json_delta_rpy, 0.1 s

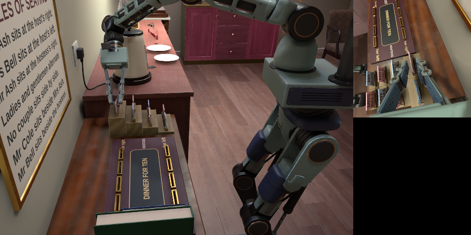R 639 14 52, -10 62 -78, 99 15 0, 22. Base. Camera 400 979 483, 2 -89 -46, -100 -3 1

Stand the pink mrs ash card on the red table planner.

{"arm": {"rotation": {"roll": -0.2, "pitch": 0.0, "yaw": 0.0}, "grip": 0.00}}
